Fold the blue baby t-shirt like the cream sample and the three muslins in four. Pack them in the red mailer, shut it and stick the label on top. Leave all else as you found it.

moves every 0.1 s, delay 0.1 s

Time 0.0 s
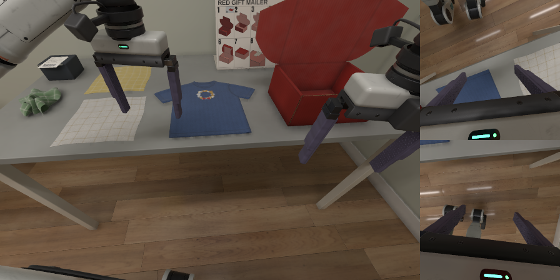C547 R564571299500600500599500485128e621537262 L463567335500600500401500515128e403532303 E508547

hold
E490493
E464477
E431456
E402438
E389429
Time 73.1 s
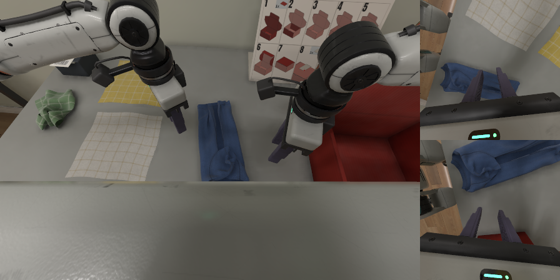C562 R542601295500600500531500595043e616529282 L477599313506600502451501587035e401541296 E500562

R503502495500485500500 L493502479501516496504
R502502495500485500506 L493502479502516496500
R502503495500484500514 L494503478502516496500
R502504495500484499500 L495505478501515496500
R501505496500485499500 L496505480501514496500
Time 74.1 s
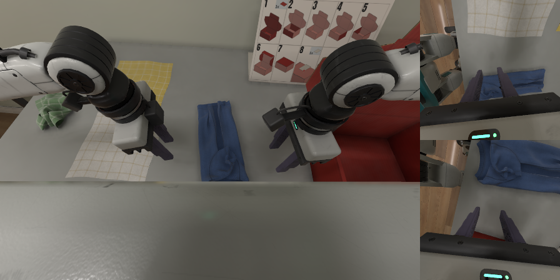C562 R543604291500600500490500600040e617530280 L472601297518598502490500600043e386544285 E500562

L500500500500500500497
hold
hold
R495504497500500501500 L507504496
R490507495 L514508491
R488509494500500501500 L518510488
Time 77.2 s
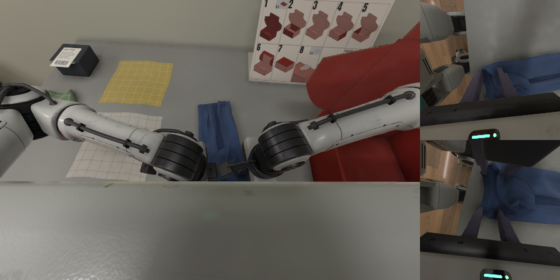C562 R524627282494600506491494599038e600546293 L499626279517598508491493599039e416562297 E500562

R500504500 L500504501
R500503500500500500494 L500503501500499500492
R500502501
R500501502500500500490 L499501502500500500490
R500501502
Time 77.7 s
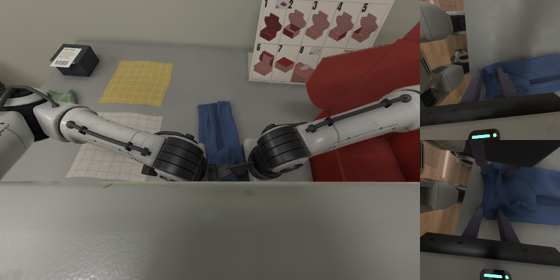C562 R524628282494600506491493599038e600547293 L499628279517598508490493599039e416563296 E500562

R500502503500500500490 L500501503500500500490
L500501502
R500501502500500500495 L500501502500500500494
R500501503 L499501503
R501502503500500500495 L499501503500500500496
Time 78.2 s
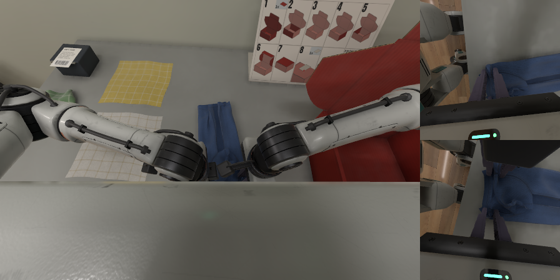C562 R523628283494600507490493599018e600547293 L499627280517598509491493599017e415562296 E500562

R501502503
R501502502500500500496 L500502502500500500495
R500502503 L500502503
R500502503500501500497 L499502503500500501497
R501502503 L499502503
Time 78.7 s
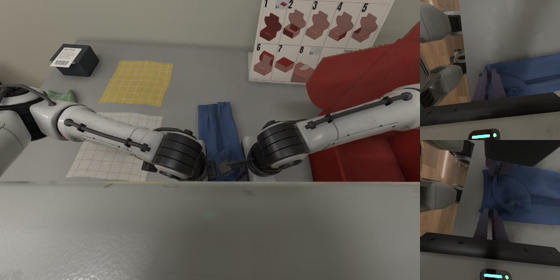C562 R523628284494600507490492599006e600547293 L498627281517598509491493599004e415562296 E500562

R501502503 L500502503
R501502503 L500502503
R501502503 L499502503
hold
hold
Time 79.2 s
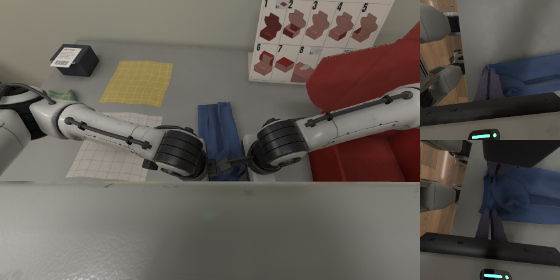C562 R523628285494600507491493599006e600547292 L498627282517598509491493599004e415562297 E500562

hold
R501497502499500499500 L500497502499500500500
R501493503498500499500 L499492503498500500500
R500490504497500500500 L499489504498500500500
R500488505497500500500 L500489504498500500495
R500488505 L500488504497500499500
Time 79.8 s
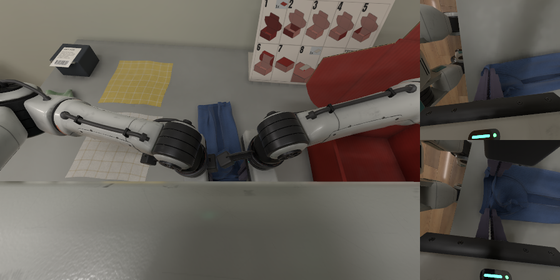C562 R523625286494600504491495599005e601545292 L498624283517598507491495599003e414560297 E500562

R499488505498500499500 L499488505
R499488505 L499488506498500500500
R499488506498500500500 L500488506498500500500
R500487507497500500500 L500487506497500500500
R500487507497500500500 L499487506497500500500
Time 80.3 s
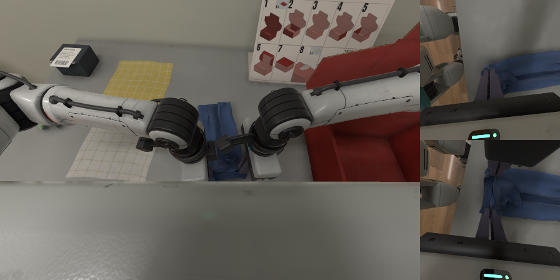C562 R523617289495600500491500600005e601540293 L498617286518598502491500600002e412555298 E500562

R499487508497500500500 L499487508497500500500
R499487509497500499500 L499487509497500500500
R499487510497500499500 L499487510497500500500
R499486510497500500500 L499487511497500500500
R499486511497500500500e497490502 L499486511497500500500
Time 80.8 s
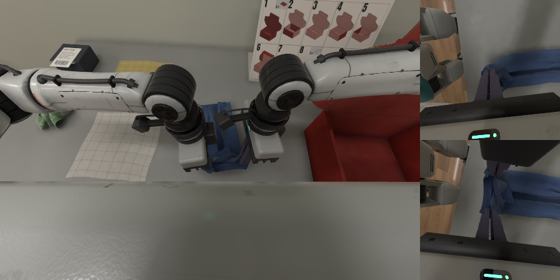C562 R523611293495600494491505599005e601536294 L498611290518598497491505599002e411552299 E500562

R499486512497500500500 L499486512497500500500
R499486514497500500500 L498486513497500499500
R499485514497500499500 L498485514497500499500
R499485514497500499500 L499485515497500500500
R498486514497500500500 L499486514497500500500
